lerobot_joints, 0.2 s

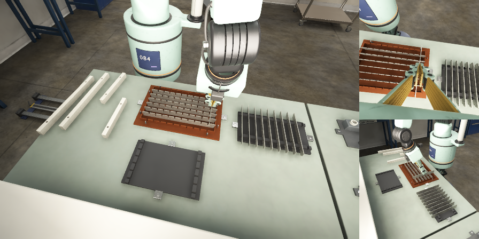R joints -33 40 122 22 41 14, 425 351 92, -42 2 -91, 1 100 1, 1. Torso joints 198. Camera 909 311 581, -60 -10 -79, -20 98 3
{"j1.pos": -32.8, "j2.pos": 40.3, "j3.pos": 122.2, "j4.pos": 21.8, "j5.pos": 40.5, "j6.pos": 13.7, "grip.pos": 1, "t1.pos": 198.4}

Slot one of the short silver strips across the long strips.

{"j1.pos": -33.0, "j2.pos": 41.0, "j3.pos": 122.0, "j4.pos": 20.7, "j5.pos": 40.2, "j6.pos": 14.6, "grip.pos": 0, "t1.pos": 198.4}
